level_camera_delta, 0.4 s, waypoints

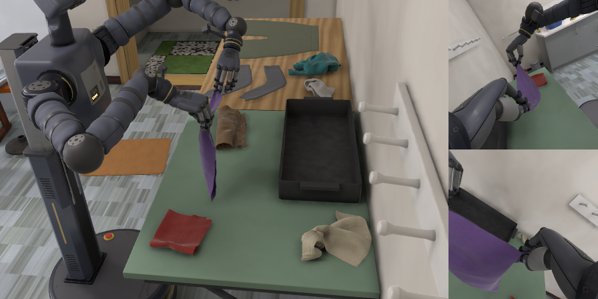R -100 725 1239, 28 96 7, 95 -26 -15, 0, tips 13 46 123, 22 52 126, 2 49 125, -13 47 122, -28 49 109. L -64 724 1468, -27 95 -18, 6 21 98, 0, tips 13 -46 123, 22 -51 126, 7 -55 127, -13 -47 122, -27 -49 110. Base. Camera 1019, -3 55 83, 100 6 0

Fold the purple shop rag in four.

R542492484499500494501t507534479i496475487m503490494r500500500l500501500 L544492502500499496501t508465479i496523488m498515492r500500500l500500500 B500500500
